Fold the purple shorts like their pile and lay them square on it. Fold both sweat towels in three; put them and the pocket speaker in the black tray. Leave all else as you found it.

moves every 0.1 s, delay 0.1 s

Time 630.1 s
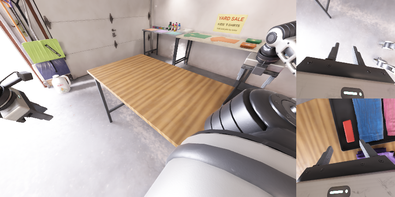C540 R615567365526593525569500428084e606546285 L400580326509590543576522438040e395530230 E452540

R469498504500500502500e503481501
R466498504500499503505e502483504
R463498504500499503500e500489509
R461498504499500503504e500487510
R459498503499500503500e499485513
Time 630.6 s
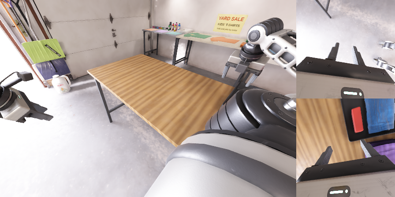C540 R597566367522594525569503428093e606540288 L400580326509590543576522438040e395530231 E452540

R457498502500499504503e498484514
R455498501500499504500e497488515
R454498501499499504503e496490519
R453499500499500504500
R453500498499500503503
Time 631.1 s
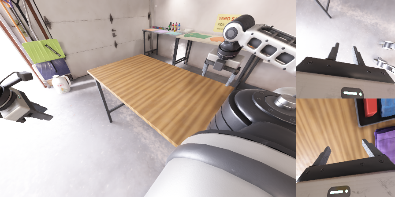C540 R573565367516596524570507429099e605532296 L400580326509590543576522438040e395530231 E452540

R453499497499499503500
R453500496499499504500
R454500495499500504500
R454500495498500503503
R455500494498499503500
